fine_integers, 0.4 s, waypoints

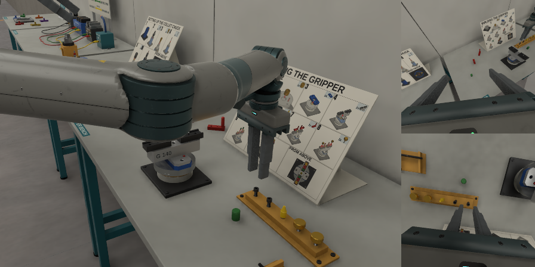R 724 -362 897, 0 0 -100, -1 100 0, 30. L 481 331 1195, 71 -24 -66, -36 -93 -4, 128. Base. Camera 229 -941 1353, 45 78 -43, 87 -50 0
72386,-36175,89659,202,-31396,33,2985,48098,33106,119452,27126,-5325,12385,12800,0,0,0

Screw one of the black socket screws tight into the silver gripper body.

72319,-36180,84932,68,-31441,-83,2986,48122,33084,119448,27125,-5329,12397,12800,2,1,-2
